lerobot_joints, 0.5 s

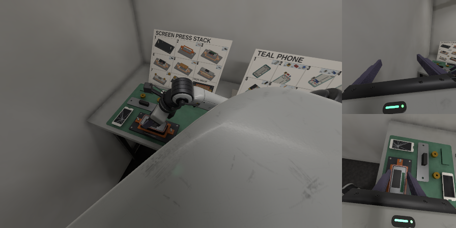R joints 11 44 -22 137 -141 87 22, 422 -188 57, 49 24 -84, 44 -90 0, 58. L joints 6 44 70 134 -80 89 -4, 361 385 427, 91 -41 -11, -41 -91 0, 128. Torso joints 346. Base. Head -42 52. Camera 125 -50 505, 45 -41 -79, -68 -74 0
{"right_j1.pos": 11.2, "right_j2.pos": 44.1, "right_j3.pos": -22.4, "right_j4.pos": 136.7, "right_j5.pos": -141.2, "right_j6.pos": 87.0, "right_j7.pos": 22.3, "right_grip.pos": 45, "left_j1.pos": 6.0, "left_j2.pos": 44.0, "left_j3.pos": 69.9, "left_j4.pos": 134.1, "left_j5.pos": -80.3, "left_j6.pos": 88.9, "left_j7.pos": -3.6, "left_grip.pos": 100, "t1.pos": 345.7, "forward.pos": 0.0, "left.pos": 0.0, "turn_left.pos": 0.0, "pan.pos": -42.5, "tilt.pos": 52.4}

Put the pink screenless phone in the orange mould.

{"right_j1.pos": 9.0, "right_j2.pos": 44.3, "right_j3.pos": -23.1, "right_j4.pos": 135.6, "right_j5.pos": -143.0, "right_j6.pos": 84.1, "right_j7.pos": 21.6, "right_grip.pos": 41, "left_j1.pos": 6.0, "left_j2.pos": 44.0, "left_j3.pos": 69.9, "left_j4.pos": 134.1, "left_j5.pos": -80.3, "left_j6.pos": 88.9, "left_j7.pos": -3.6, "left_grip.pos": 100, "t1.pos": 345.8, "forward.pos": 0.0, "left.pos": 0.0, "turn_left.pos": 0.0, "pan.pos": -42.4, "tilt.pos": 52.4}
